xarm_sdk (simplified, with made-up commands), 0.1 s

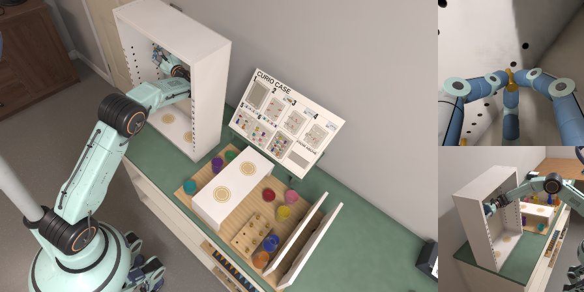R 633 353 387, 21 98 0, 98 -21 0, 7, tips 0 -11 146, 10 6 146, -10 6 145. Base. Camera 57 -450 1071, 46 34 -82, 67 -74 7
arm.set_servo_cartesian([632.5, 352.9, 386.9, 42.7, -89.7, -144.7])
arm.set_gripper_position(44)
arm.move_thumb(0.0, -11.4, 145.7)
arm.move_index(10.2, 5.8, 146.1)
arm.move_middle(-10.3, 5.9, 145.3)
base.move(0.0, 0.0, 0.0)

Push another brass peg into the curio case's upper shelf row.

arm.set_servo_cartesian([644.5, 358.6, 386.5, 32.4, -89.6, -135.0])
arm.set_gripper_position(129)
arm.move_thumb(0.0, 13.1, 129.9)
arm.move_index(-19.7, -12.2, 121.2)
arm.move_middle(18.5, -10.1, 122.4)
base.move(0.0, 0.2, 0.0)
